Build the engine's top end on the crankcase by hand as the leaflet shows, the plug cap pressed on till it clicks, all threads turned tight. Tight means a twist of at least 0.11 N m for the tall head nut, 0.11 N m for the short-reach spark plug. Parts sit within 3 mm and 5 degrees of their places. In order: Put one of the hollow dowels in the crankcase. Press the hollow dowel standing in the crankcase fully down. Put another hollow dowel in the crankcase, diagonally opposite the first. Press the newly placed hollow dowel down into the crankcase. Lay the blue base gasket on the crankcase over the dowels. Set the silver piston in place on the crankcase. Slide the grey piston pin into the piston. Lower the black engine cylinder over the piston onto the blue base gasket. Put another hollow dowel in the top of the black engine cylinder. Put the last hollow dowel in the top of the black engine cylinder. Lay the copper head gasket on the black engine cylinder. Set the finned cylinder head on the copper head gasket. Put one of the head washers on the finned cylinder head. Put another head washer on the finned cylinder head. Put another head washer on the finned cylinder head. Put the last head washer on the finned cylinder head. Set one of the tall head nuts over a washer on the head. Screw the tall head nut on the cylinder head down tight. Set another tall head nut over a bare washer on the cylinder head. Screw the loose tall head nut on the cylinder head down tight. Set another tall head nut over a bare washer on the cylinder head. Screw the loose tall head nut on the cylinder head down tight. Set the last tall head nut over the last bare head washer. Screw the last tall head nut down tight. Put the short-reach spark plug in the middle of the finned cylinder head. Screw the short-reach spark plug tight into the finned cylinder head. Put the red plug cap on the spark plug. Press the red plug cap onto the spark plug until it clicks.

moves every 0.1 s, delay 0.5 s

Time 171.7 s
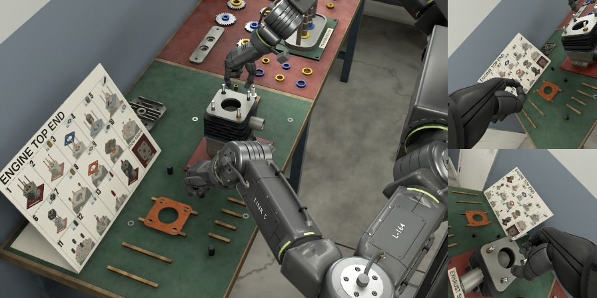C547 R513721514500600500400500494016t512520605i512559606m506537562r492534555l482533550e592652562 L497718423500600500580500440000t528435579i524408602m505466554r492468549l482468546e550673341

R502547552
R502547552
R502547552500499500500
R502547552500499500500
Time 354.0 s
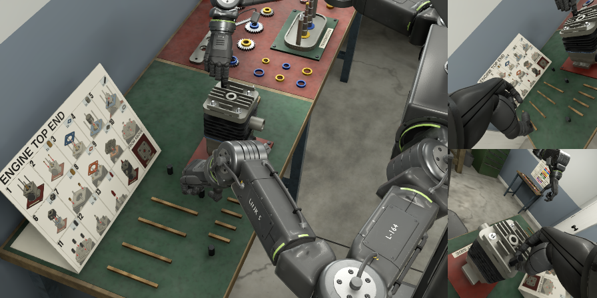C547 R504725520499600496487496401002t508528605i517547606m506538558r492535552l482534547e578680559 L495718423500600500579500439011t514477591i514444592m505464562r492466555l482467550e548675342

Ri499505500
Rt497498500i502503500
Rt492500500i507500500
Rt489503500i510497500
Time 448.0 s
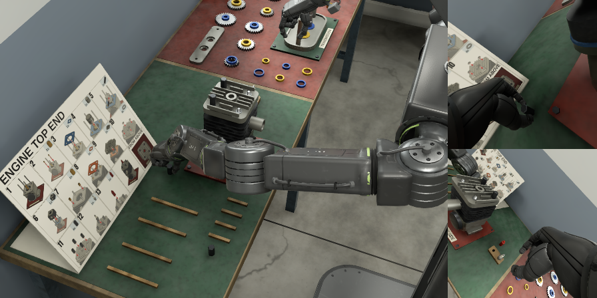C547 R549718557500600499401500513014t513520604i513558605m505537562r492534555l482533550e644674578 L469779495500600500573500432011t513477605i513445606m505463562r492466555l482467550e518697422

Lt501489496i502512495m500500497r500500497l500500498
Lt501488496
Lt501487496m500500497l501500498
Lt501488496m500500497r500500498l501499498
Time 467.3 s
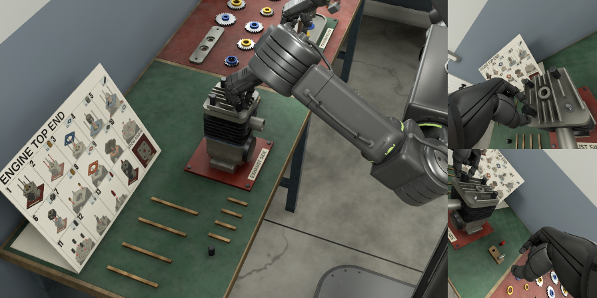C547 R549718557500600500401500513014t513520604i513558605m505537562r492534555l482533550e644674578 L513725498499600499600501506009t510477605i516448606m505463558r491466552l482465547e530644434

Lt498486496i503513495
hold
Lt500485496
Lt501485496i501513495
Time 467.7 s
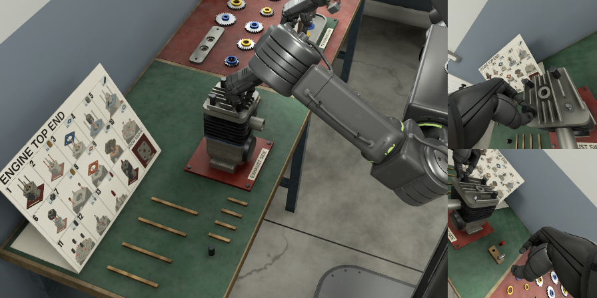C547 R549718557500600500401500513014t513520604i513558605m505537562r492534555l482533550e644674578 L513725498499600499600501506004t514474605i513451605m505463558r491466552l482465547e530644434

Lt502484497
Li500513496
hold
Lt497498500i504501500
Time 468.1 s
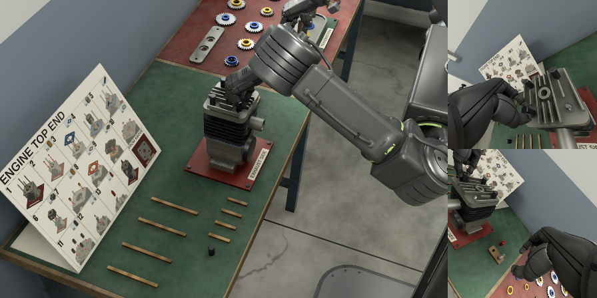C547 R549718557500600499401500513014t513520604i513558605m505537562r492534555l482533550e644674578 L513725498499600499600501506003t510474605i516453606m505463558r491466552l482465547e530644434

Lt495501499i506499499
Li505498499
Lt500503499i500496499
Lt506506500i494494500
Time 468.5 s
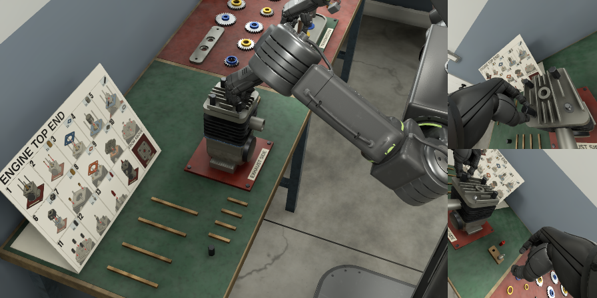C547 R549718557500600499401500513014t513520604i513558605m505537562r492534555l482533550e644674578 L513725498499600499600501506001t507472605i518453606m505463558r491466552l482465547e530644434

Lt511506500i490495500
Lt510503500i491498500
Lt506497499i495503499
Lt502490498i499510498
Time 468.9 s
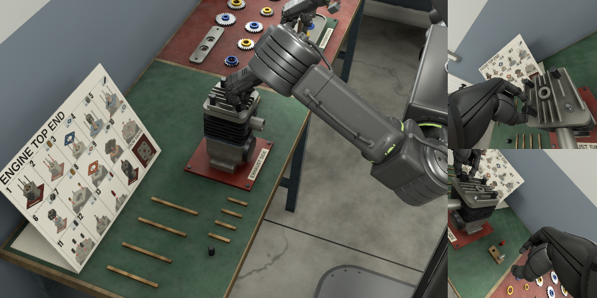C547 R549718557500600500401500513014t513520604i513558605m505537562r492534555l482533550e644673578 L513725498499600499600501506001t503472605i524453605m505463558r491466552l482465547e530644434

Lt501485497i502514497
Lt498486497i502514497
Li502513496
Lt498486496
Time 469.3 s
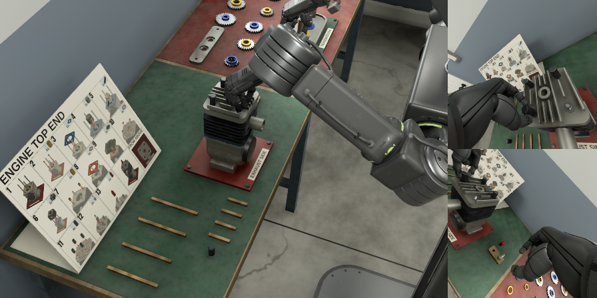C547 R549718557500600499401500513014t513520604i513558605m505537562r492534555l482533550e644674578 L513725498499600499600501506010t512477605i515447605m505463558r491466552l482465547e530644434

Li503513495
Lt500485496
Li502513495
L501500498t502485497
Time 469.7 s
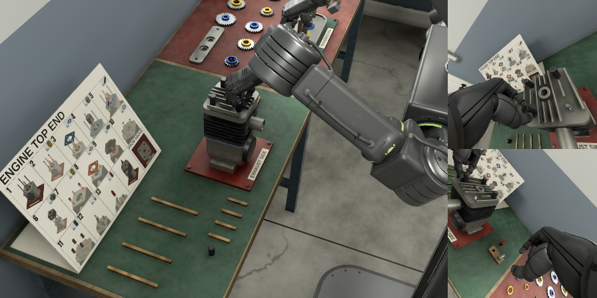C547 R549718557500600500401500513014t513520604i513558605m505537562r492534555l482533550e644674578 L513725498499600499600501506005t513474605i514451606m505463558r491466552l482465547e530644434

Lt502485497i500513495
Lt503485497i500513496
Lt497497500i503502500
Lt496500500i504499500
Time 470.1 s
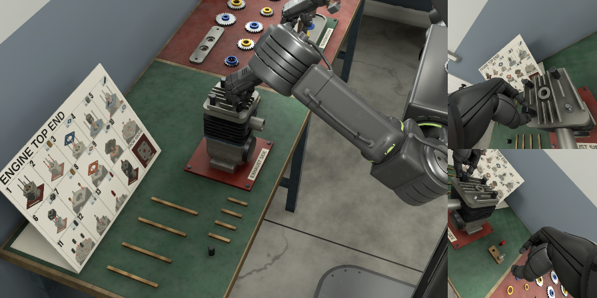C547 R549718557500600499401500513014t513520604i513558605m505537562r492534555l482533550e644674578 L513725498499600499600501506003t509473604i517452606m505463558r491466552l482465547e530644434

Lt496502500i504498500
Lt499503500i501497500
Lt504505500i496495500
Lt509506500i491494500
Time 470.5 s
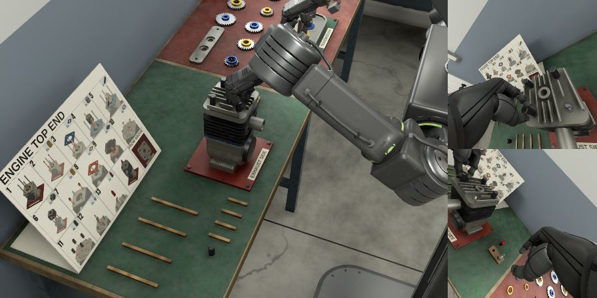C547 R549718557500600499401500513014t513520604i513558605m505537562r492534555l482533550e644673578 L513725498499600499600501506000t506471605i520454606m505463558r491466552l482465547e530644434

Lt511505500i490496500
Lt508500499i494501499
Lt504493498i498508498
Lt501487497i501513497
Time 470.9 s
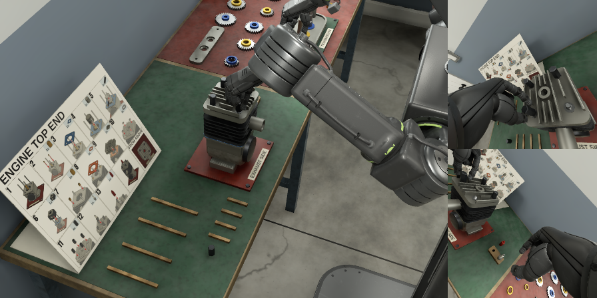C547 R549718557500600500401500513014t513520604i513558605m505537562r492534555l482533550e644674578 L513725498499600499600501506002t502472605i524452606m505463558r491466552l482465547e530644434

Lt501485497i502514497
Lt498487497i502513496
hold
Lt498486496i502513495
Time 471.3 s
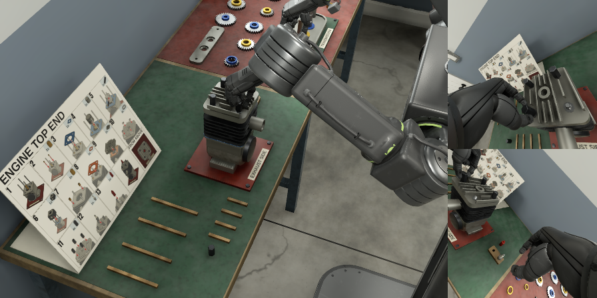C547 R549718557500600499401500513014t513520604i513558605m505537562r492534555l482533550e644674578 L513725498499600499600501506009t513477605i514447606m505463558r491466552l482465547e530644434

hold
Lt499485496i502513495
Li502513495
Lt501485497
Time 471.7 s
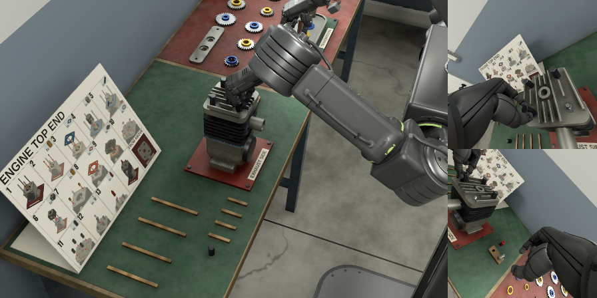C547 R549718557500600500401500513014t513520604i513558605m505537562r492534555l482533550e644674578 L513725498499600499600501506004t514474605i514451606m505463558r491466552l482465547e530644434

Li500514495
Lt504486497
Lt497500500i503500500
Lt495502500i503497500
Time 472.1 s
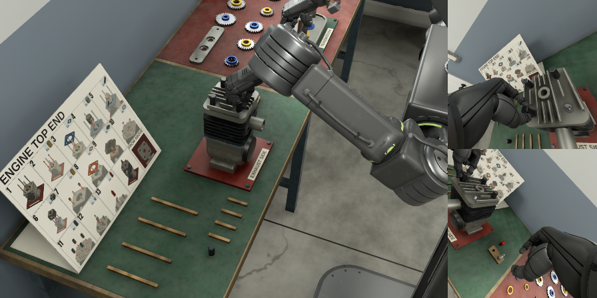C547 R549718557500600499401500513014t513520604i513558605m505537562r492534555l482533550e644674578 L513725498499600499600501506003t510473605i516452606m505463558r491466552l482465547e530644434

Lt497503500i502496500
Lt502505500i498495500
Lt508506500i493494500
Lt511505500i490495500
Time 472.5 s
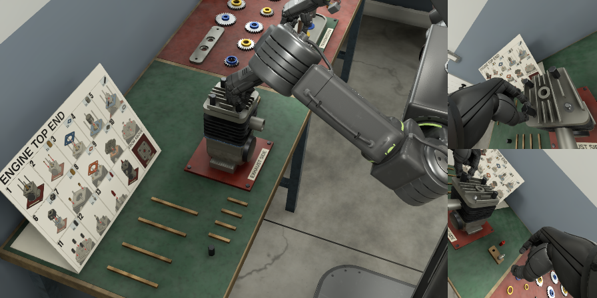C547 R549718557500600500401500513014t513520604i513558605m505537562r492534555l482533550e644673578 L513725498499600499600501506000t506470605i522455605m505463558r491466552l482465547e530644434

Lt509501500i492499500
Lt505495499i496505499
Lt502489498i500512498
Lt501486497i502514497
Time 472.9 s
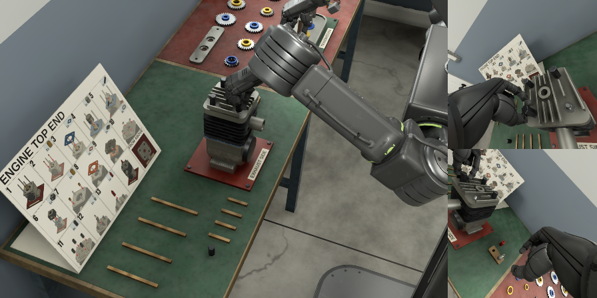C547 R549718557500600500401500513014t513520604i513558605m505537562r492534555l482533550e644674578 L513725498499600499600501506002t502472605i524452605m505463558r491466552l482465547e530644434

Lt497487497i502513496
hold
Lt498487496
Lt499486496i503513495
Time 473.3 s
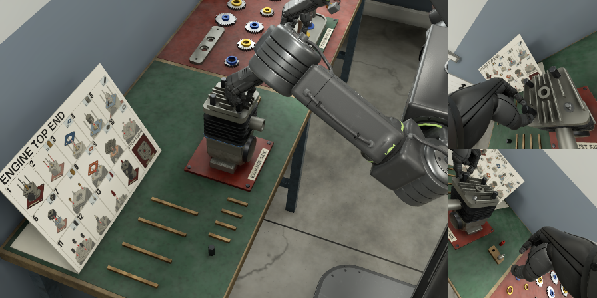C547 R549718557500600499401500513014t513520604i513558605m505537562r492534555l482533550e644674578 L513725498499600499600501506007t514476605i513449605m505463558r491466552l482465547e530644434

Lt499485496
Li503513495
Lt500485497
Lt501485497i501513496
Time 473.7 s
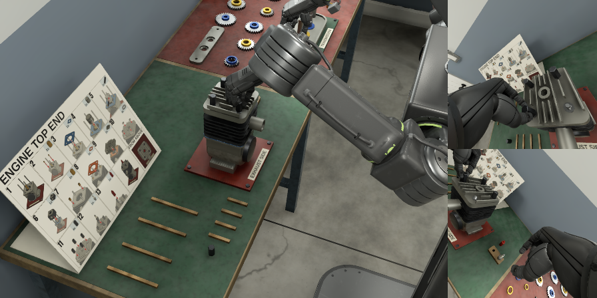C547 R549718557500600499401500513014t513520604i513558605m505537562r492534555l482533550e644674578 L513725498499600499600501506004t512474605i513452606m505463558r491466552l482465547e530644434

Li500513496
Lt497498500i504502500
Lt495501499i504499499
Li504498499
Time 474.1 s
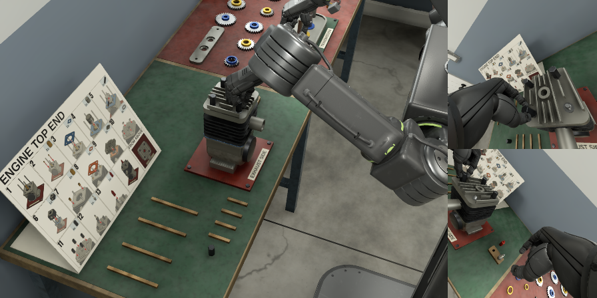C547 R549718557500600499401500513014t513520604i513558605m505537562r492534555l482533550e644674578 L513725498499600499600501506003t509473605i516452606m505463558r491466552l482465547e530644434

Lt499504500i500496500
Lt505506500i495494500
Lt510506500i490495500
Lt511504500i490497500
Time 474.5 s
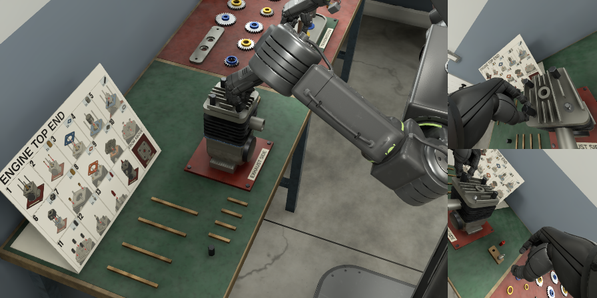C547 R549718557500600500401500513014t513520604i513558605m505537562r492534555l482533550e644673578 L513725498499600499600501506000t506470605i521454606m505463558r491466552l482465547e530644434

Lt507498500i494502500
Lt503491498i499509498
Lt501486497i502514497
Lt498486497i502514496
